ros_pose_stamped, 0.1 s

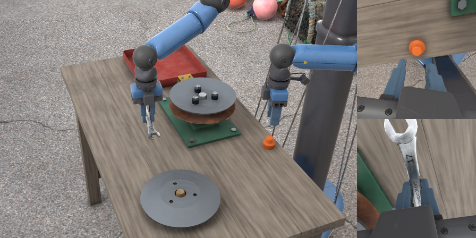R 597 -12 99, 0 0 -100, 99 -14 0, 17. L 229 165 120, 0 0 -100, -34 -94 0, 35. Base. Camera 971 1186 994, -30 -75 -58, -93 37 1
right_pose: {position: {x: 0.5974, y: -0.0120, z: 0.0990}, orientation: {x: -0.756, y: -0.655, z: 0.002, w: 0.001}}
right_gripper: {position: 0.0171}
left_pose: {position: {x: 0.2290, y: 0.1650, z: 0.1198}, orientation: {x: -0.985, y: 0.174, z: 0.001, w: 0.002}}
left_gripper: {position: 0.0349}
base: {forward: 0.0000, left: 0.0000, turn_left: 0.000}

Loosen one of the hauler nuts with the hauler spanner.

right_pose: {position: {x: 0.5874, y: -0.0128, z: 0.1211}, orientation: {x: -0.778, y: -0.628, z: 0.001, w: 0.001}}
right_gripper: {position: 0.0000}
left_pose: {position: {x: 0.2286, y: 0.1649, z: 0.1201}, orientation: {x: -0.985, y: 0.174, z: 0.000, w: 0.002}}
base: {forward: -0.0001, left: 0.0000, turn_left: 0.000}
